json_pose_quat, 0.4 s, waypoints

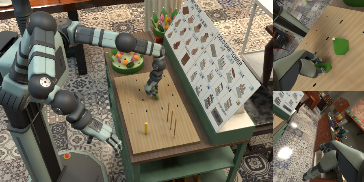R 443 -331 438, 0 0 -100, 100 0 0, 81, tips 13 -10 103, 18 89 104, 3 90 105, -11 90 102. L 482 324 61, 37 18 -91, 82 41 41, 7, tips 13 -27 105, 21 -46 106, 5 -48 105, -8 -34 56. Base. Camera 695 -876 1214, -19 71 -68, 97 24 -2
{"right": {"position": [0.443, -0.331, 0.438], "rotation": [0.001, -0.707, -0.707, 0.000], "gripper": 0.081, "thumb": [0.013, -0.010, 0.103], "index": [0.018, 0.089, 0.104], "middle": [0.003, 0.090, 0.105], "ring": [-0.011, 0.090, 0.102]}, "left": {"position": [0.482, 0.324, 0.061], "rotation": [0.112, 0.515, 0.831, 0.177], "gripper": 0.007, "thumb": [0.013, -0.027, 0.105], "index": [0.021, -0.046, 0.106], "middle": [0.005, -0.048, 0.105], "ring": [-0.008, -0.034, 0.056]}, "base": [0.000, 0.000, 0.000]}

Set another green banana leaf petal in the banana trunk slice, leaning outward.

{"right": {"rotation": [0.001, -0.707, -0.707, 0.001]}, "left": {"position": [0.481, 0.324, 0.094], "gripper": 0.000, "thumb": [0.014, -0.032, 0.104], "index": [0.019, -0.046, 0.105], "middle": [0.005, -0.049, 0.105], "ring": [-0.008, -0.034, 0.053]}}
